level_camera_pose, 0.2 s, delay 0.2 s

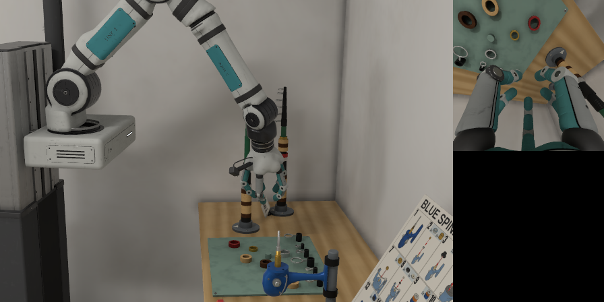R 114 523 1593, 10 94 32, 31 -33 89, 46, tips 0 -31 146, 29 -9 146, 19 25 147, -19 25 147, -29 -10 147. Camera 681, 0 25 97, 100 -1 0
R529631648510594532531467589046t500500500i500500500m500500500r500500500l500500500

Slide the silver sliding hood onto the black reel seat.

R537640635505599509550490586047
